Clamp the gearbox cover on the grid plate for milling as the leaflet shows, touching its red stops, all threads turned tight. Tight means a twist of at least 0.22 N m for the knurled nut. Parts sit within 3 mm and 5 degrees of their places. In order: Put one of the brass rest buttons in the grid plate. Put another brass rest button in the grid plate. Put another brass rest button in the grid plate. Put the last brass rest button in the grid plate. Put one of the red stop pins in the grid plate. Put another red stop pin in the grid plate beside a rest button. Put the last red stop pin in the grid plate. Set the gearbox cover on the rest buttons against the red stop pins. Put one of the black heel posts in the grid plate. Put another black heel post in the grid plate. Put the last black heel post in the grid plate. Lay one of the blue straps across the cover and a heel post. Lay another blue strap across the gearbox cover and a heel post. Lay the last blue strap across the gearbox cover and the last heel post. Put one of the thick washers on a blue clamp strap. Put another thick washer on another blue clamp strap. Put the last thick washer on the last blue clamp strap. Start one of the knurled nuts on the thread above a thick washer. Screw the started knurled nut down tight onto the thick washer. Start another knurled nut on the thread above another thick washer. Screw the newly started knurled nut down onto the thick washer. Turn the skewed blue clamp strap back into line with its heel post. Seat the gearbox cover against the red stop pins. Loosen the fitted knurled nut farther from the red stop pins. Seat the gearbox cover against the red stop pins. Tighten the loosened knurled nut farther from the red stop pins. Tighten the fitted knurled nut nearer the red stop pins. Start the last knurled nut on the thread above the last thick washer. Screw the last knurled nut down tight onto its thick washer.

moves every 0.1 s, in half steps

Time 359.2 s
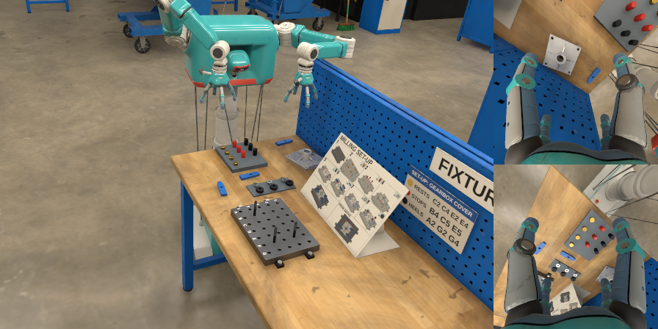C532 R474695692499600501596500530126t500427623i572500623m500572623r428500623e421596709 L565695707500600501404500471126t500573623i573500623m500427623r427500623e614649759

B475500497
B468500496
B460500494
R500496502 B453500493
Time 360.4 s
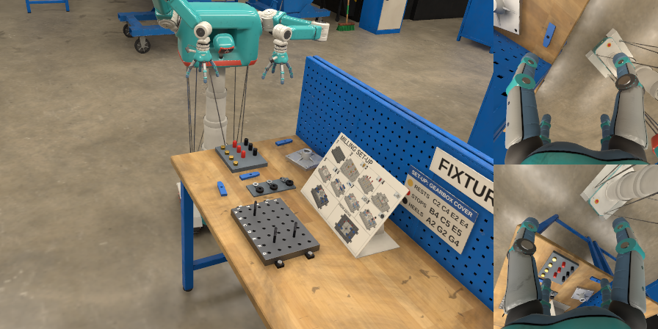C532 R451695763499600500597500526126t500427623i572500623m500572623r428500623e399595779 L543694774500600500403500475126t500573623i573500623m500427623r427500623e595649820

B432500488
B434500488
B437500488
B442500488
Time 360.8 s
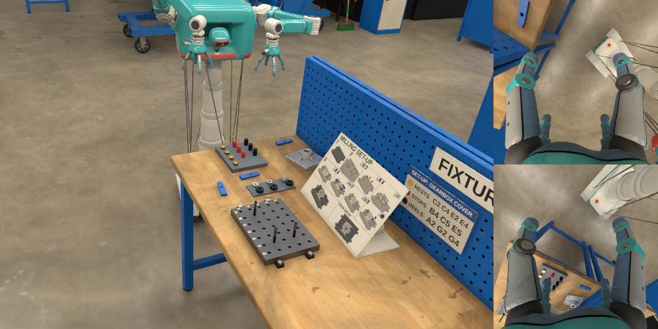C532 R444695787499600500597500524126t500427623i572500623m500572623r428500623e391595807 L536694797500600500403500476126t500573623i573500623m500427623r427500623e587649846

B448500488
B454500488
B462500488
B470500489
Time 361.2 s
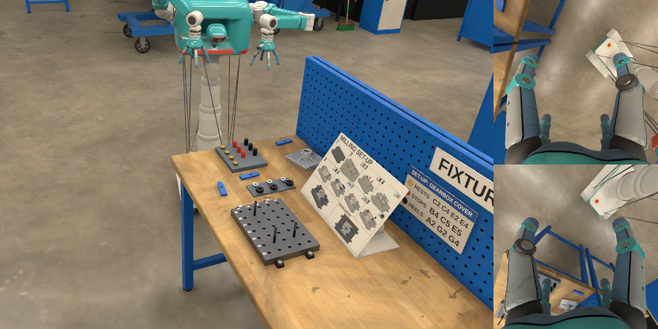C532 R438695809500600500597500523126t500427623i572500623m500572623r428500623e386596827 L529694817500600500403500478126t500573623i573500623m500427623r427500623e582649864

B477500490
B485500491
hold
hold
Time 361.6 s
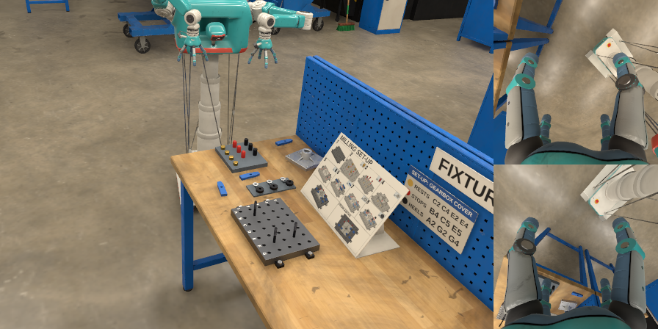C532 R435695814499600500598500522126t500427623i572500623m500572623r428500623e383596835 L527694821500600500402500479126t500573623i573500623m500427623r427500623e580649869

hold
hold
hold
hold
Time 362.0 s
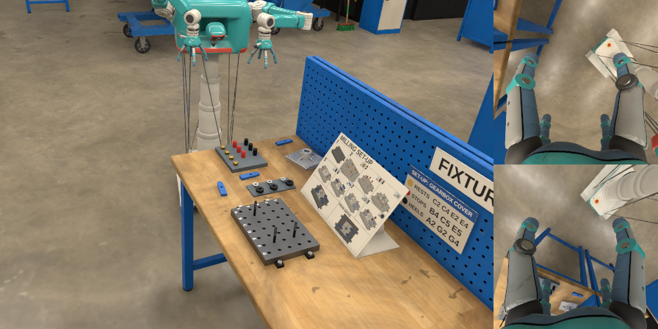C532 R435695814499600500598500521126t500427623i572500623m500572623r428500623e383596836 L527694821500600500402500479126t500573623i573500623m500427623r427500623e580649868

hold
hold
hold
hold
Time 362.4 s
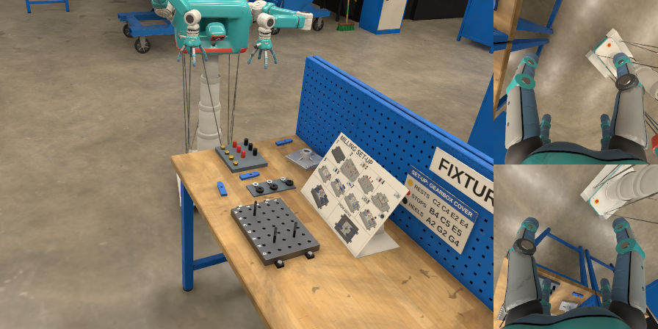C532 R435695814499600501598500521126t500427623i572500623m500572623r428500623e383596835 L527694820500600500402500479126t500573623i573500623m500427623r427500623e580649868

B500500500
B503500496
B508500490
B514500483
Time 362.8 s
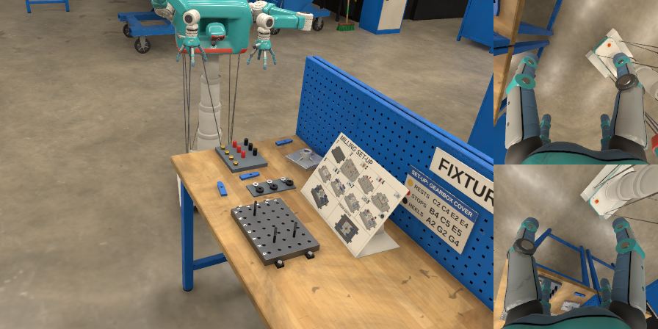C532 R433695812499600500598500519126t500427623i572500623m500572623r428500623e382596835 L525694816500600500402500482126t500573623i573500623m500427623r427500623e580649864

B520499477
B526498472
B532497468
B537496464
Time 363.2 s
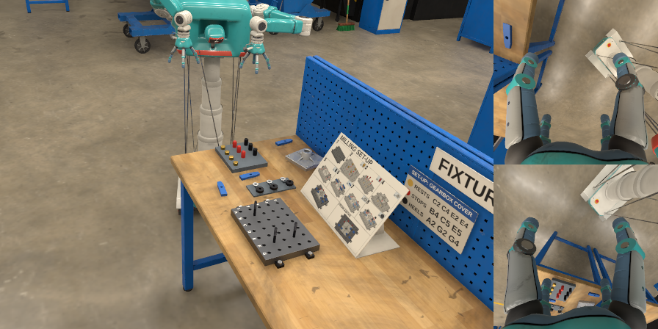C532 R423695803500600500600500506126t500427623i572500623m500572623r428500623e376596833 L515694796500600500400500494126t500573623i573500623m500427623r427500623e576649840

R498498498 L498498498 B542495460
R498498500 B547494457
B551492454
B555491451
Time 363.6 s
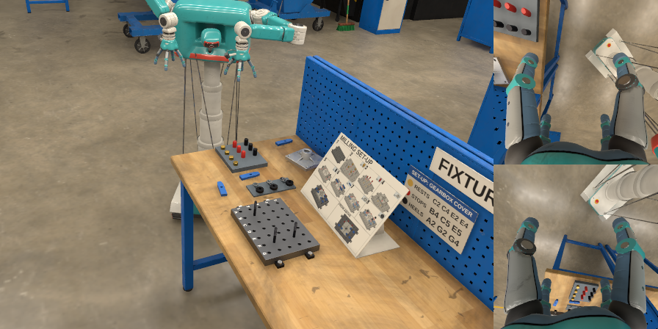C532 R406695791500600500599500488126t500427623i572500623m500572623r428500623e366596829 L495694766500600500401500513126t500573623i573500623m500427623r427500623e563649799

B559490447
R498498500 B562488445
L498498500 B565486442
B567485440
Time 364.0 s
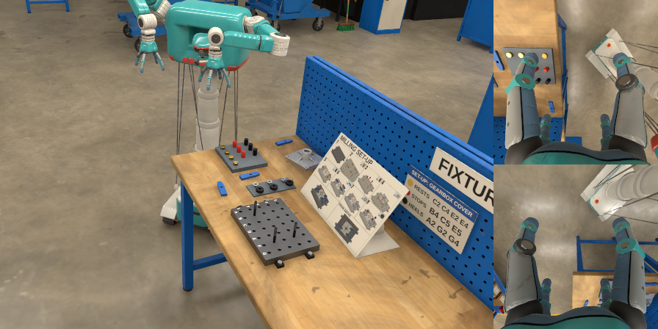C532 R383695778500600501594500465126t500427623i572500623m500572623r428500623e352595825 L464694734500600500406500535126t500573623i573500623m500427623r427500623e538649751

B569483438
L498498500 B569482437
B569480438
R498498502 B568478440
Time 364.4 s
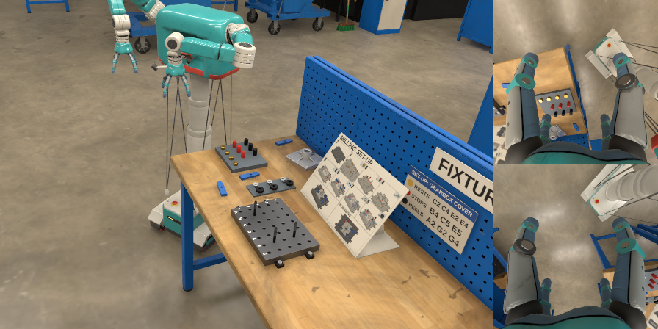C532 R355695770500600501582501443126t500427623i572500623m500572623r428500623e336595823 L422694707500600500418500557126t500573623i573500623m500427623r427500623e499649706

B566477442
B564475444
L501496504 B562473447
B558471451
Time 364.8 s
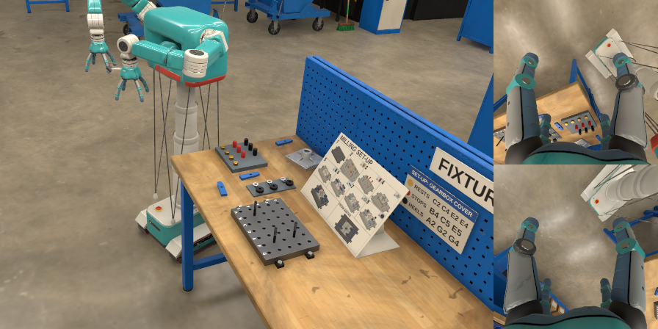C532 R327695768500600501567500426126t500427623i572500623m500572623r428500623e321595824 L378694691500600500433500575126t500573623i573500623m500427623r427500623e452649672

B554470455
B550468460
B546467466
B541465472
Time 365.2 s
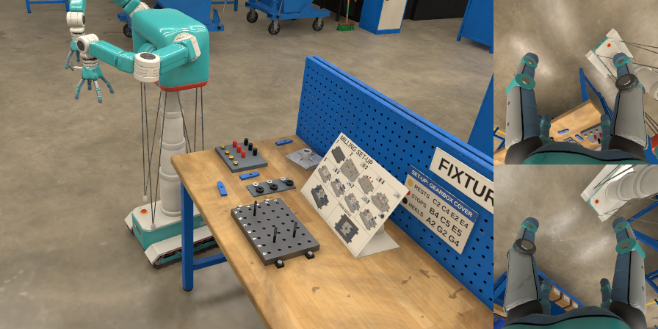C532 R305695770500600501553500415126t500427623i572500623m500572623r428500623e309596827 L342694686500600500448500585126t500573623i573500623m500427623r427500623e409649653

B535464478
B529463484
R504496501 L507496503 B523462492
B516461499
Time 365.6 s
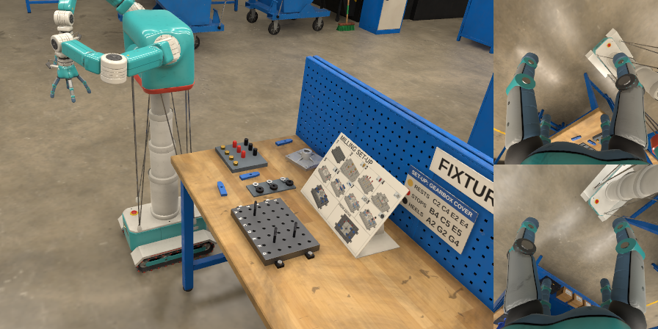C532 R293695773501600501544500410126t500427623i572500623m500572623r428500623e302596829 L321694686501600500457500590126t500573623i573500623m500427623r427500623e380649645

B510460506
B504459514
hold
hold
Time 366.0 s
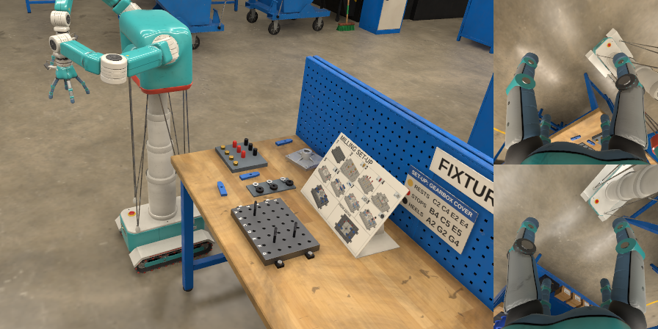C532 R291695769500600501547500412126t500427623i572500623m500572623r428500623e298595826 L322694682500600500454500589126t500573623i573500623m500427623r427500623e381649644

hold
hold
hold
hold
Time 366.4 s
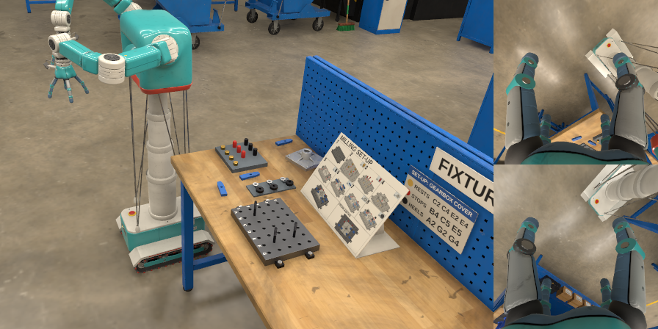C532 R290695771501600501545500410126t500427623i572500623m500572623r428500623e299596827 L319694684500600500456500590126t500573623i573500623m500427623r427500623e379649644

hold
hold
hold
hold
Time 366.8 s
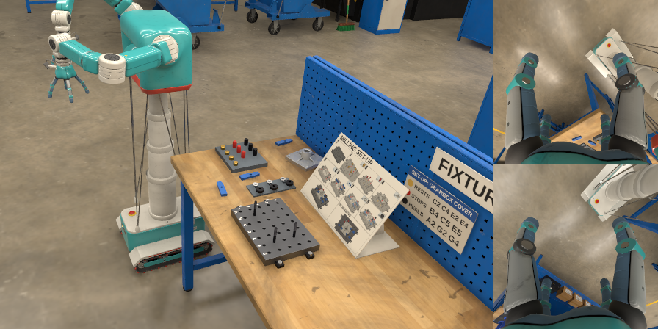C532 R290695771500600501545500410126t500427623i572500623m500572623r428500623e299596828 L319694684500600500456500590126t500573623i573500623m500427623r427500623e378649644

B501500501
B503500504
B505500504
B507500509
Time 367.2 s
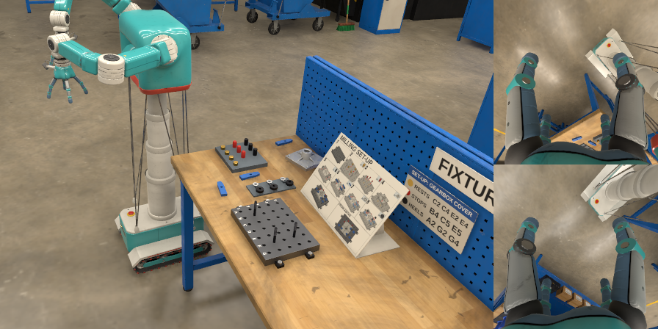C532 R289695770500600501545500411126t500427623i572500623m500572623r428500623e297596826 L318694683500600500456500590126t500573623i573500623m500427623r427500623e378649643

B510500519
B514501527
L503498497 B518502532
R500498498 B521503534
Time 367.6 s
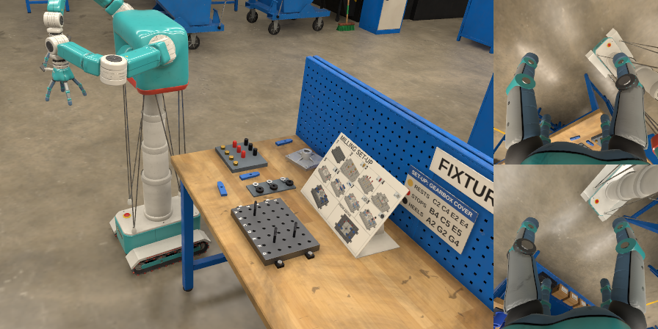C532 R284695761500600501551500414126t500427623i572500623m500572623r428500623e289596819 L319694676500600500450500586126t500573623i573500623m500427623r427500623e380649640

B524504536
B527505538
B529507537
B532508535
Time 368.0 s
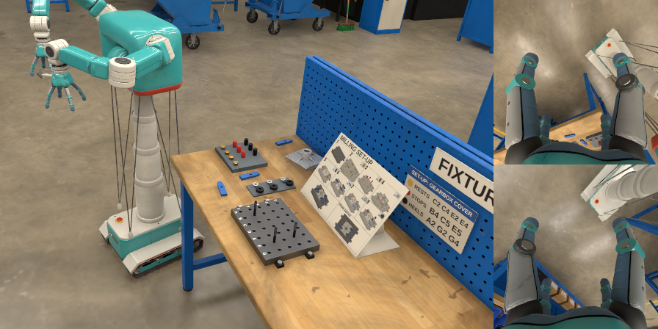C532 R277695740500600501563500423126t500427623i572500623m500572623r428500623e274596799 L325694661500600500437500578126t500573623i573500623m500427623r427500623e390649636

B535509531
B537510531
B539511534
B543513536
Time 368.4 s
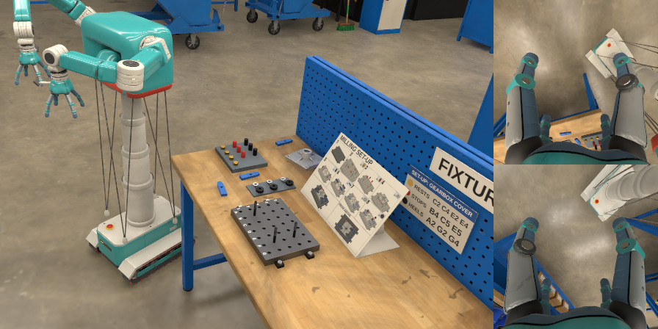C532 R270695714500600501575500434126t500427623i572500623m500572623r428500623e258596773 L329694644500600500426500567126t500573623i573500623m500427623r427500623e398649630

B545514539
B548515543
R502498498 B551517547
B554518548
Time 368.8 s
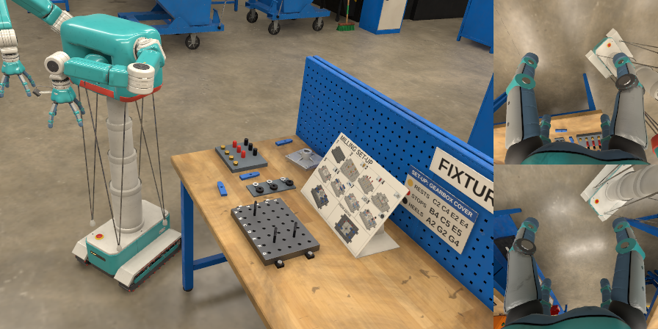C532 R266695686500600501585500447126t500427623i572500623m500572623r428500623e244596738 L337694627500600500416500554126t500573623i573500623m500427623r427500623e408649624

B556520551
B557521553
L502498500 B559523556
B560524557
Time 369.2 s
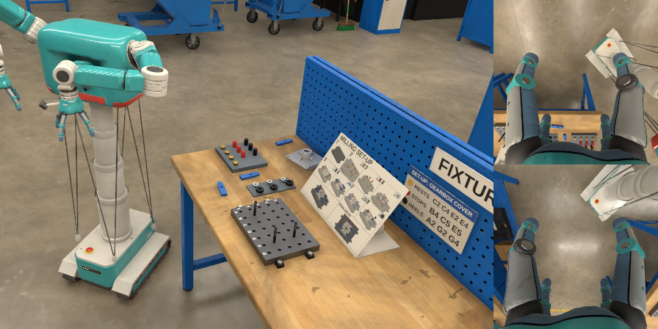C532 R270695644500600501595500469126t500427623i572500623m500572623r428500623e236596695 L353694604500600500405500531126t500573623i573500623m500427623r427500623e421649619

B561526559
B562528561
B563529562
B564532563
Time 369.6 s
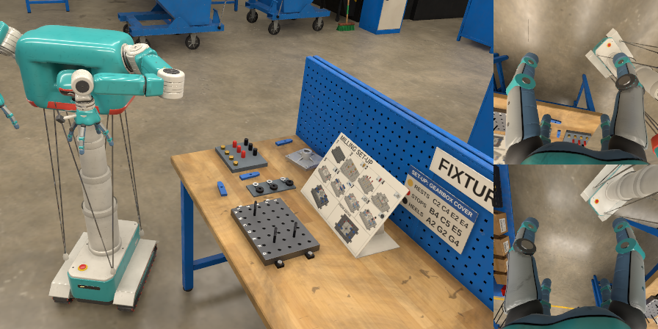C532 R283695604500600501600500493126t500427623i572500623m500572623r428500623e238596645 L373694585500600500400500507126t500573623i573500623m500427623r427500623e436649616

R502498500 L502498500 B564533564
B564535565
B565537565
B564539565
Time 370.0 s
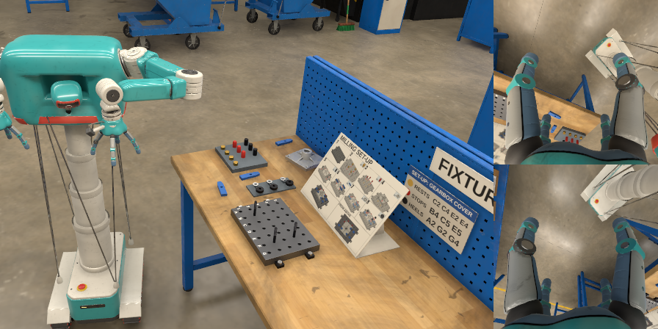C532 R307695566500600500598500519126t500427623i572500623m500572623r428500623e253596595 L399694571500600500402500482126t500573623i573500623m500427623r427500623e452649616

R502498500 B564541566
L502498502 B564543566
B563546565
B562548564
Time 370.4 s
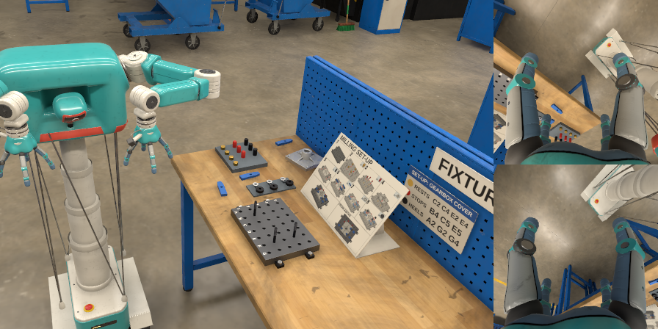C532 R341695534499600500590500543126t500427623i572500623m500572623r428500623e280596548 L428694563500600500410500457126t500573623i573500623m500427623r427500623e467649621

L500498502 B562550563
B561553563
B560554562
B560556560
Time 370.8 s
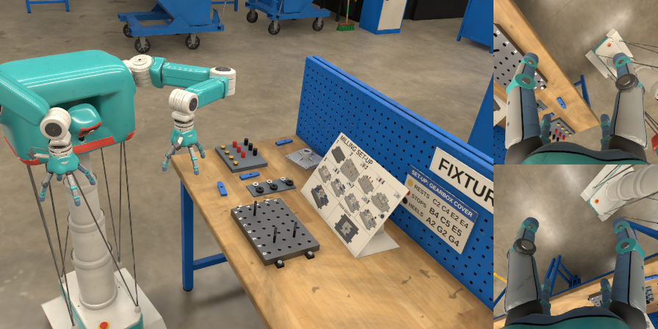C532 R379695513499600500576500565126t500427623i572500623m500572623r428500623e318596512 L457694563500600500423500436126t500573623i573500623m500427623r427500623e480649629

B561559557
B562561556
R502498502 B563562556
B563563555
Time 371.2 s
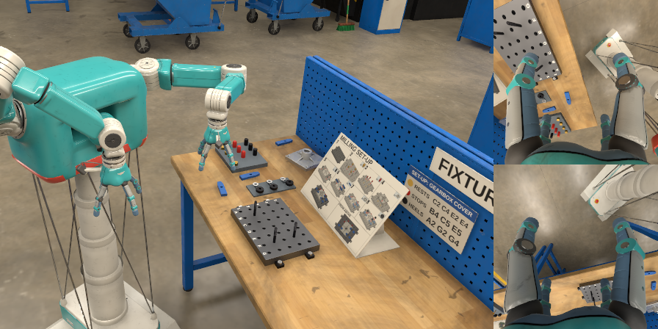C532 R418695504499600500559500580126t500427623i572500623m500572623r428500623e359596488 L483694569500600500440500420126t500573623i573500623m500427623r427500623e490649639

L500498502 B562565552
B560566548
B557567546
B555569543
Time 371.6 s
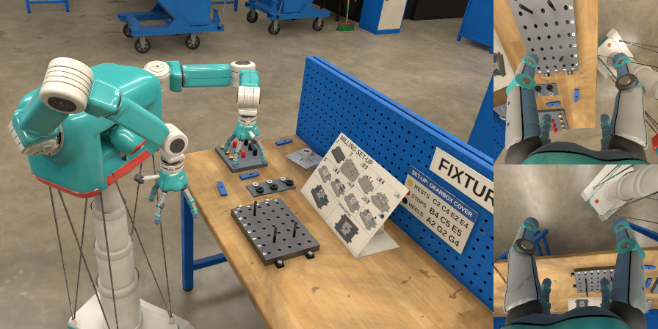C532 R456695501499600500541500591126t500427623i572500623m500572623r428500623e403596473 L505694579500600500458500409126t500573623i573500623m500427623r427500623e498649649

B553570540
B550571538
B547572534
B544574530
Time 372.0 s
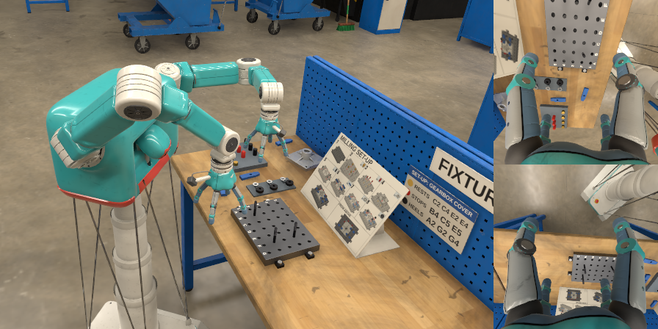C532 R488695506499600500525500597126t500427623i572500623m500572623r428500623e441596469 L523694591500600500474500403126t500573623i573500623m500427623r427500623e504649659

R498498500 B541575527
B538576524
B534577520
B531578516
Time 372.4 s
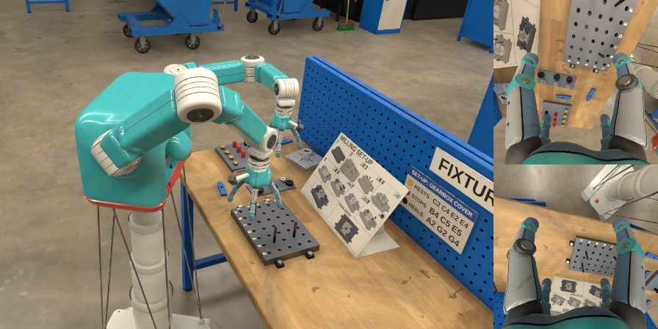C532 R512695512499600500512500599126t500427623i572500623m500572623r428500623e472596470 L536694602500600500488500401126t500573623i573500623m500427623r427500623e507649666

B528579512
B525580509
B521581505
B518582501
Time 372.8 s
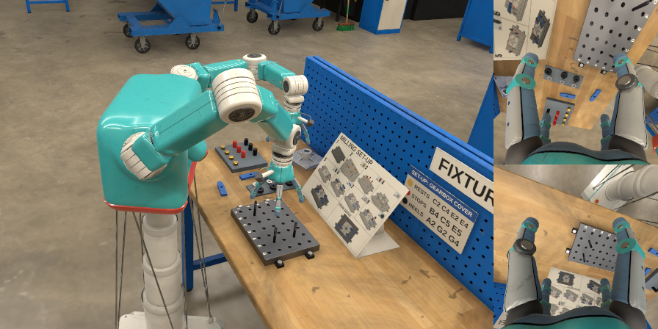C532 R528695519499600500503500600126t500427623i572500623m500572623r428500623e492596473 L543694609500600500496500400126t500573623i573500623m500427623r427500623e509649672

L496496499 B514582496
R494496499 B511583492
B507584488
B503584485
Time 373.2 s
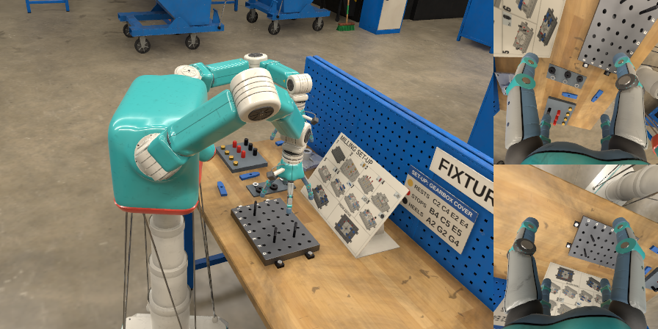C532 R535695521499600500499500600126t500427623i572500623m500572623r428500623e502595474 L547694613500600500500500400126t500573623i573500623m500427623r427500623e511649674

hold
hold
hold
hold
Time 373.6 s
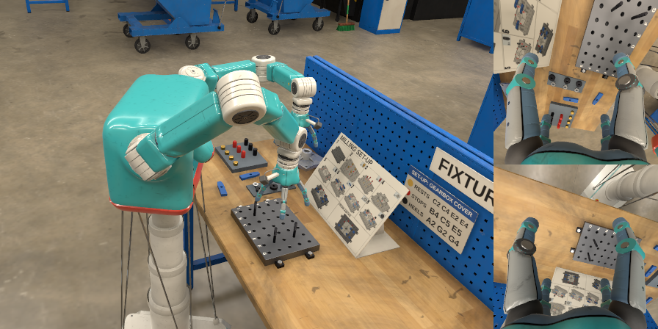C532 R530695515499600500507500600126t500427623i572500623m500572623r428500623e495596471 L549694604500600501492501400126t500573623i573500623m500427623r427500623e519649669

R499496506
hold
hold
hold
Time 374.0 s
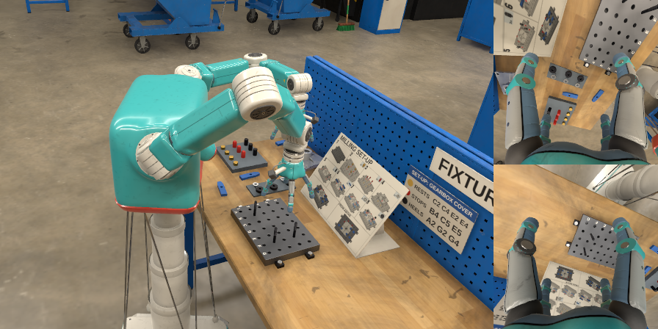C532 R535695522499600499500501600126t500427623i572500623m500572623r428500623e503596475 L548695613500600500500500400126t500573623i573500623m500427623r427500623e510649675

hold
L493494497
R495498505 L495498505 B502499510
R504508507e503510505 L498510511e497514505
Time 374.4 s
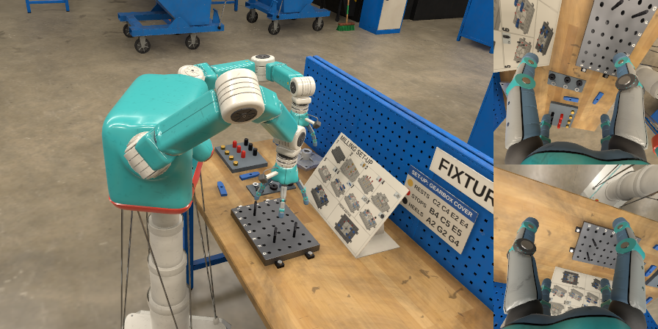C532 R530694515500600499508501600126t500427623i572500623m500572623r428500623e495596471 L550694605500600500491500400126t500573623i573500623m500427623r427500623e519649670

R507522505500498500500e503524505 L501524506500498500500e495530507
R509538502500498502500e505540505 L501538506500498500500e495544507
R489540507e504542507 L487540507e498552502
R487544499500502498500e503542503 L491542498e503552495
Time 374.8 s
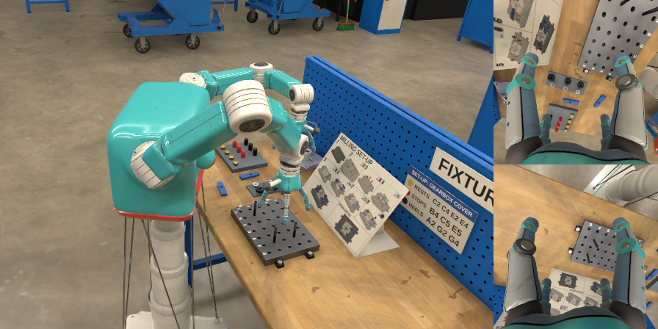C532 R532704518499600500504500600126t500427623i572500623m500572623r428500623e499602473 L549703609501600500495500400126t500573623i573500623m500427623r427500623e517658672

R498544492e500540500 L504542491500502500500e506548492
R503542493e500540498 L509542494500502502500e505544495
R498536498e500540500 L502538498e503544497
R494534501e500540502 L496536499e502544500
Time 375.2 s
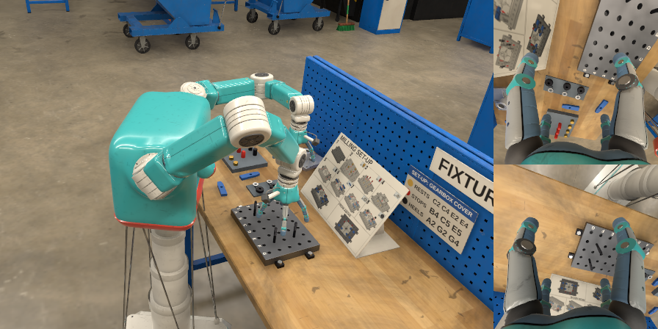C532 R532713517499600499505501600126t500427623i572500623m500572623r428500623e499611473 L550713607500600500494500400126t500573623i573500623m500427623r427500623e518668671

R496538499e500540502 L496538499e502546500
R500542500e502542502 L500540500e500546502
R500540500e502540502 L500538500e500544502
R498536500e500538502 L498536500e502544502
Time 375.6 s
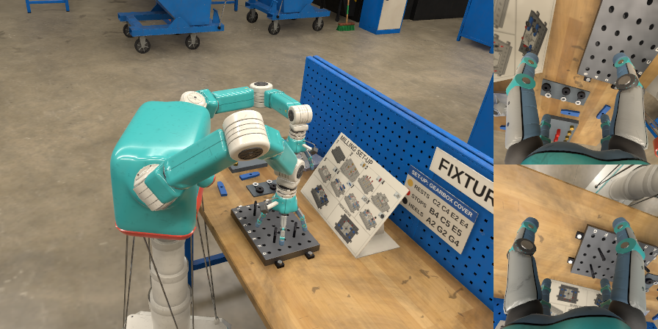C532 R532722517499600499505501600126t500427623i572500623m500572623r428500623e499620473 L550722607500600500494500400126t500573623i573500623m500427623r427500623e518678671

R496532501e498536502 L496534499e502544500
R498526500e496534501 L498528500e502540500
R500514500e494522499 L500514500e502526500
hold
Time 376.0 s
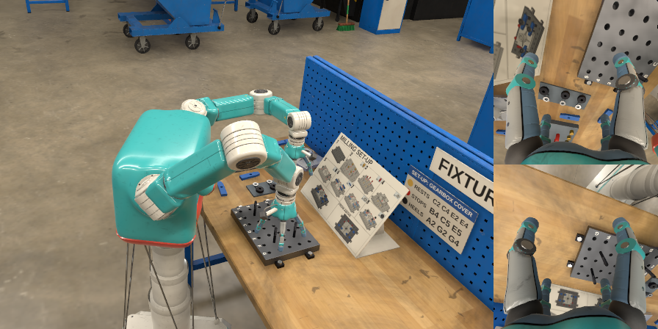C532 R533727517499600500505501600126t500427623i572500623m500572623r428500623e498626473 L550727607500600500494500400126t500573623i573500623m500427623r427500623e519686671

hold
hold
L498500500
hold
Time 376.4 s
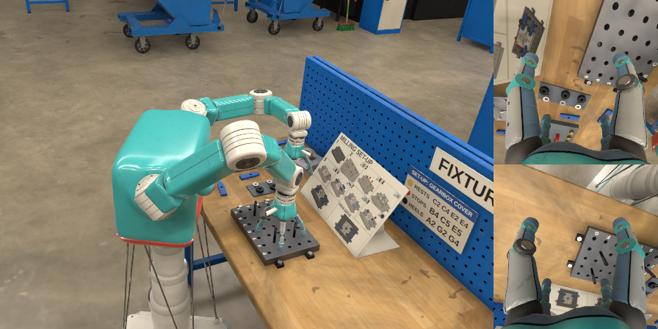C532 R532727517499600500505501600126t500427623i572500623m500572623r428500623e498626474 L550727607500600500494500400126t500573623i573500623m500427623r427500623e519685671

R492494492 L490498510t500492500i491500500m500509500r509500500
R482486477 L477498526t500488500i488500500m500512500r512500500
R471484453500498500500 L460498548500502500500t500489500i489500500m500511500r511500500
R456488426500494500500 L443498573500506500500t500491499i490500499m500510499r510500499
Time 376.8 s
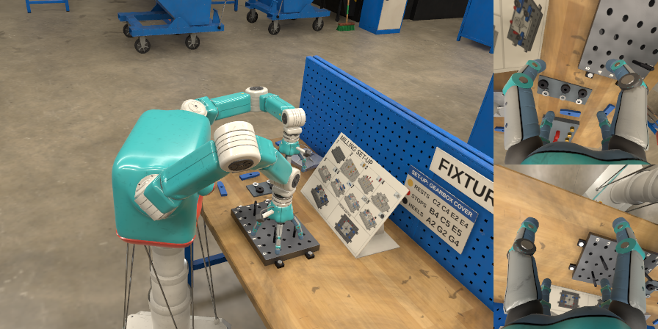C532 R528725510499600500504500600126t500427623i572500623m500572623r428500623e494625469 L544727615500600500493500400109t500561623i561500623m500439623r439500623e515685677

R446492406500490500500e447512393 L432500589500508500500t500493500i489500500m500511500r511500500
R437496395500488500500e437542359 L424502599500510500500i489500500m500511500r511500500
R436500392500488500500e424570349 L422508600500510500500t500495500i488500500m500512500r512500500
R438498391498488500500e406588357 L422514600500510500500t500494500i488500500m500512500r512500500
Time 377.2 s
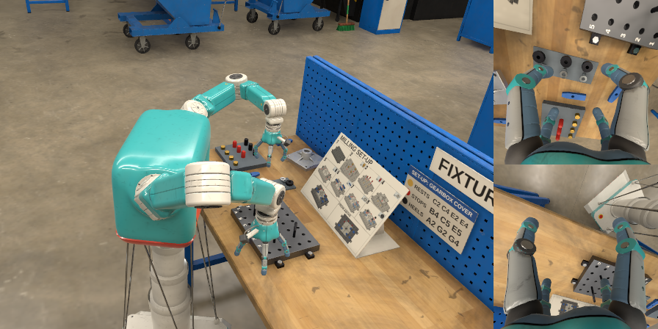C532 R516725487500600500495500600126t500427623i572500623m500572623r428500623e480632441 L528729636500600500486500401089t500554623i548500623m500452623r452500623e494680695

R441500396498488500500e396598378 L423522602500510500500t500493500i488500500m500512500r512500500
R445508404500490500500e395594407 L425528601500510500500t500492500i488500500m500512500r512500500
R455516422500492500500e410570441 L426538599500510500500t500491500i488500500m500512500r512500500
R470522449e449546473 L429548594500510502500t500491500i488500500m500512500r512500500
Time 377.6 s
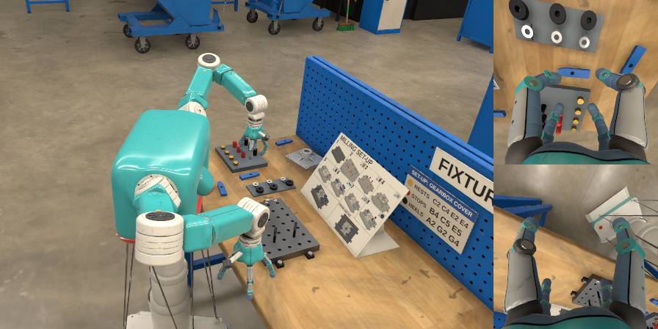C532 R505727469500600500488500599126t500427623i572500623m500572623r428500623e458651420 L512736657500600500478500402066t500545623i535500623m500465623r465500623e463664703

R486520476498498502500 L438560586500510502500t500489500i495500500m500505500r505500500
L449572571500510500500t500488500i495500500m500505500r505500500
L463568552502508500500t500488500
L480554527t500495498i489500497m500511497r511500497
